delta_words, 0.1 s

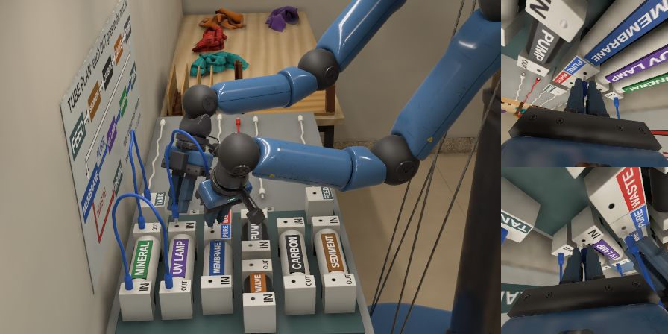R -172 730 1173, -23 87 -44, 88 -1 -48, 13. L -94 729 1127, -27 86 43, -85 0 -53, 13. Base. Camera 848, -1 48 88, 100 3 0

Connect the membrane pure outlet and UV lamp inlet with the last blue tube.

R down 10 tipaway 0 close 13 L right 1 down 10 tipaway 0 close 13 B500500500
